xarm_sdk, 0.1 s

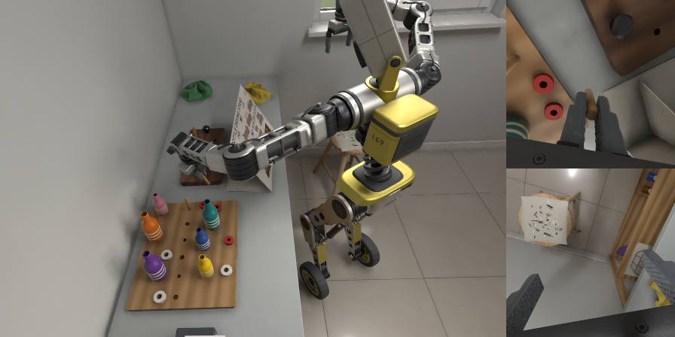R 498 -238 362, 0 0 -100, 0 100 0, 110. L 301 564 145, 12 -20 -97, 34 -91 23, 11. Base. Camera -506 743 1003, 62 -31 -73, -49 -87 -5
right.set_servo_cartesian([498.2, -238.3, 362.2, -180.0, 0.0, -180.0])
right.set_gripper_position(850)
left.set_servo_cartesian([301.0, 564.5, 144.6, 166.5, -2.4, 21.2])
left.set_gripper_position(86)
base.move(0.0, 0.0, 0.0)

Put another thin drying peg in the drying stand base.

right.set_servo_cartesian([498.3, -238.4, 362.1, -180.0, 0.0, -180.0])
left.set_servo_cartesian([335.2, 524.4, 153.5, 165.5, -1.8, 16.3])
left.set_gripper_position(0)
